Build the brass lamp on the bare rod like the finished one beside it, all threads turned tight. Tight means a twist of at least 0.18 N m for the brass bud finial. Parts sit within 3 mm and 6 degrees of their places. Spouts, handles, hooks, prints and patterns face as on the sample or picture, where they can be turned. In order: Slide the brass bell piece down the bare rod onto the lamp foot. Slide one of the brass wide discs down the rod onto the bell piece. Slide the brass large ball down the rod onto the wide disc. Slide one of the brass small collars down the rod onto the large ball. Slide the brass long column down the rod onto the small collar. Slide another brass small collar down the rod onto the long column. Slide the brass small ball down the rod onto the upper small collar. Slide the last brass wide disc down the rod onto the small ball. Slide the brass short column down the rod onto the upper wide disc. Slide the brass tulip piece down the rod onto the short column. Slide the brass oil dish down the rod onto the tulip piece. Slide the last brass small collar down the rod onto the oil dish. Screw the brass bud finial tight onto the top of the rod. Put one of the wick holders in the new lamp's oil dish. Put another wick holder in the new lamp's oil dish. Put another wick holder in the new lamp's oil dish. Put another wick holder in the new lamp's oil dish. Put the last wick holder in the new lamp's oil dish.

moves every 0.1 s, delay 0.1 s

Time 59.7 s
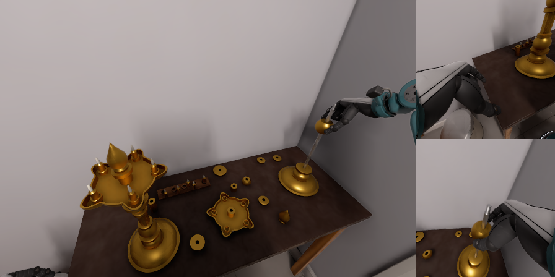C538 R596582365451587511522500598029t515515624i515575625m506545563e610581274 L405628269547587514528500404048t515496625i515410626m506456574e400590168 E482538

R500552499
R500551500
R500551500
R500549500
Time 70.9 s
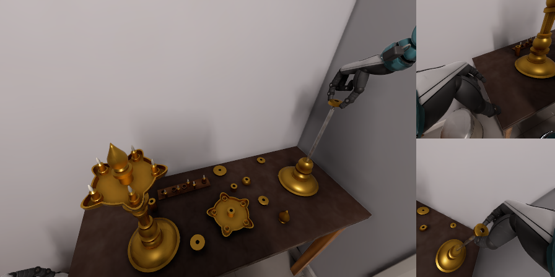C538 R596555365485599498483499599020t515522624i515569625m506545563e610557292 L405628269547587514528500404048t515496625i515410626m506456574e400590168 E482538

hold
hold
hold
R500504500
R500508500
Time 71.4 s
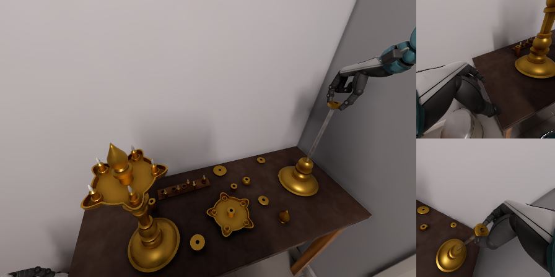C538 R596556365485599498483499599020t515522624i515569625m506545563e610558291 L405628269547587514528500404048t515496625i515410626m506456574e400590168 E482538

R500510501499500501500
R500511500499500503500
R501511500499500508500
R502512500498500511500
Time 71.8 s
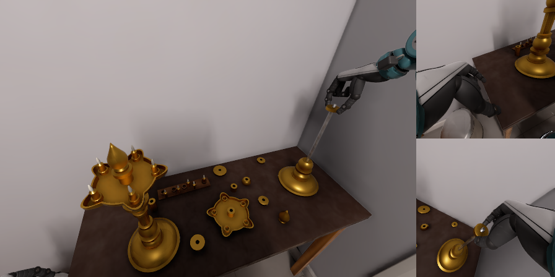C538 R596560365482598497483500599020t515522624i515569625m506545563e610561290 L405628269547587514528500404048t515496625i515410626m506456574e400590168 E482538

R503515501497500512500
R502520501498500511500
R501531500499500507500
R501542500
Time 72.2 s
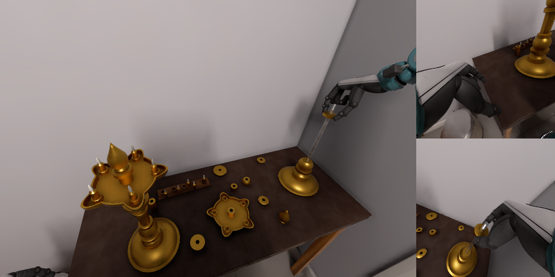C538 R596568365466594494483500599020t516522624i515569625m506545563e609567288 L405628269547587514528500404048t515496625i515410626m506456574e400590168 E482538

R500548500
R500549500
R500549500
R500549500
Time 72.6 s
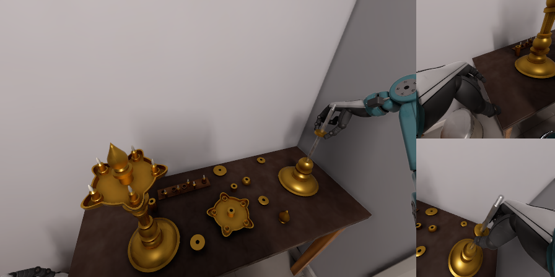C538 R596588365465593494483500599020t516522624i515569625m506545563e607577282 L405628269547587514528500404048t515496625i515410626m506456574e400590168 E482538

R500549500
R500546500
R500536500
R500525500
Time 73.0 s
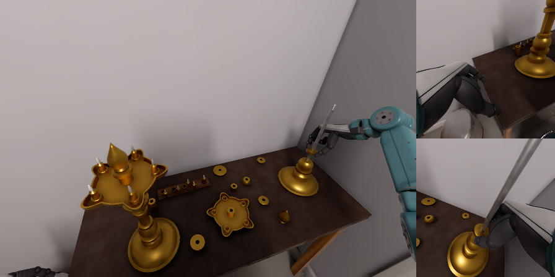C538 R596608365465593494483500599020t516522624i515569625m506545563e604584278 L405628269547587514528500404048t515496625i515410626m506456574e400590168 E482538

R500515500
R500509500
R500504500
hold
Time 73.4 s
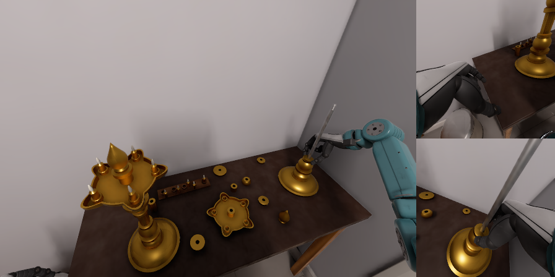C538 R596614366465593494483500599020t516522624i515569625m506545563e604586277 L405628269547587514528500404048t515496625i515410626m506456574e400590168 E482538

hold
Rt500507499i501493499
R500500500t499500500i500499500
R500499500t500499500i500501500
R501498500t500499500i500501500
R505496501t500498500i500502500
R509492501500501500500t500497500i500503500
